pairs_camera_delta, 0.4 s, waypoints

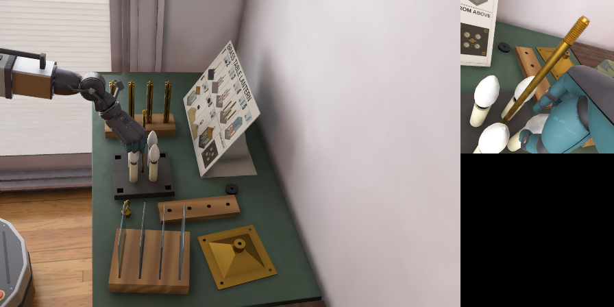R -287 -19 1407, -6 64 77, 86 42 -28, 13, tips 17 26 122, 15 71 123, 6 36 85, -9 32 78, -19 32 70. Base. Camera 1906, 15 -73 -67

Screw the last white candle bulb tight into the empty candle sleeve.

position x=-11 y=+10 z=-11 rotation rx=+0.1 ry=+0.0 rz=+0.0 grip=+2 thumb thumb_x=-2 thumb_y=-2 thumb_z=+0 index index_x=+0 index_y=+0 index_z=+0 middle middle_x=+0 middle_y=+1 middle_z=+2 ring ring_x=+0 ring_y=+0 ring_z=+0 little little_x=+1 little_y=+0 little_z=+0 | base forward=+0 left=+0 turn_left=+0.0
